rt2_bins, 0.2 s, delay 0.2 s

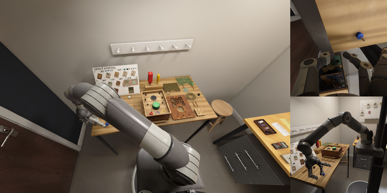R 393 529 83, -28 -6 -96, -17 -98 11, 26, tips 0 -25 176, 30 125 156, 0 24 178, -30 125 156. Base. Head -5 50. Camera 16 150 823, 63 -6 -77, -9 -100 0

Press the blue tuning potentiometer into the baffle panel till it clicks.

0 133 106 128 128 128 128 211 128 128 128 128 128 128 128 128 128 128 128 128 128 128 128 128 128
